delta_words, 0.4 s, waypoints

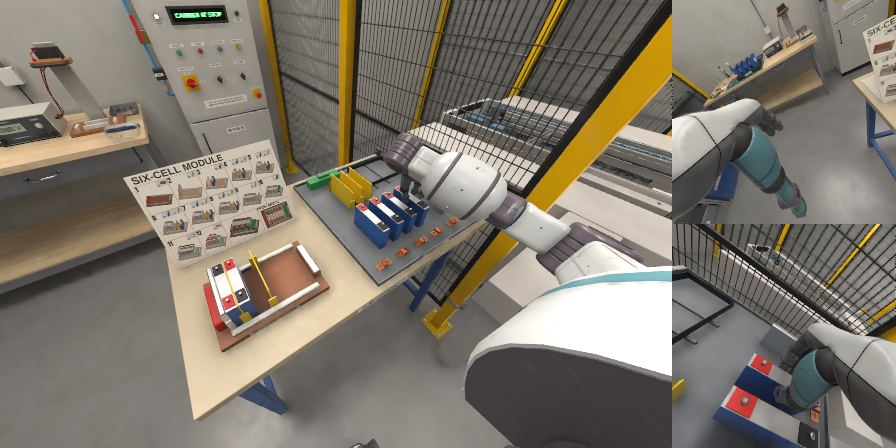R 273 521 642, 3 100 2, 83 -4 55, 21, tips 21 37 153, 30 78 154, 5 79 154. L -626 288 -7, 0 100 1, 74 0 -67, 119, tips 21 13 152, 30 -130 154, 6 -130 154. Base. Head -28 46. Camera 617, 0 72 69, 100 0 0

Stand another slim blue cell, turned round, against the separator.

R left 23 up 121 near 16 tipaway 1 ccw 9 tipright 1 close 15t502526491i499483494m500490496 L near 1t500500500 B500500500
